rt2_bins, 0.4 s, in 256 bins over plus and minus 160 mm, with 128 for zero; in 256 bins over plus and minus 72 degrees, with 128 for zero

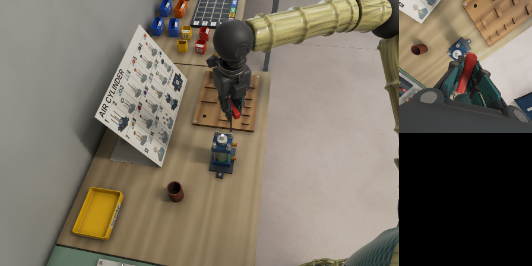R 634 -203 263, 0 0 -100, -59 -81 0, 16. Base. Camera 403 276 921, 33 -46 -83, -86 -51 -7

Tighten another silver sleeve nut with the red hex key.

0 129 128 128 129 128 209 255 128 128 128
